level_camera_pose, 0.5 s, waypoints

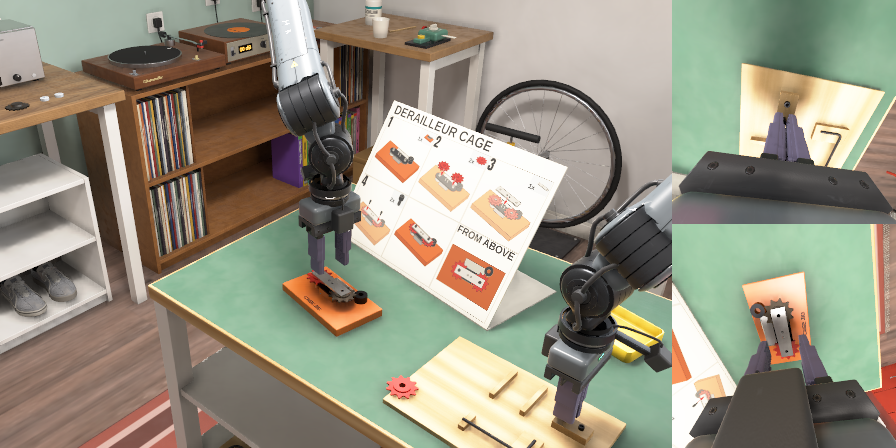R -8 607 960, 0 100 0, -81 0 -59, 42. L 321 656 661, 0 100 0, -69 0 -73, 6. Base. Camera 1539, 0 49 87, 100 0 0
R498652490500600500419500441042 L580664415500600500431500427006 B500500500

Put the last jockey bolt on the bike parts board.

L580666415500600500431500427000
